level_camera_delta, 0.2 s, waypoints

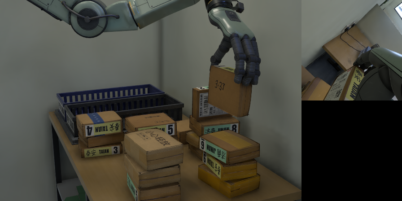R 202 219 1006, -15 99 -8, 44 -1 -90, 115, tips 20 -22 142, 28 133 145, 5 130 148, -16 125 145. Base. Camera 521, 0 27 96, 100 1 0

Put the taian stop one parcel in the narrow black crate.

R500498500500500500500t500507501i500488504m500492501r500500500 B500500500
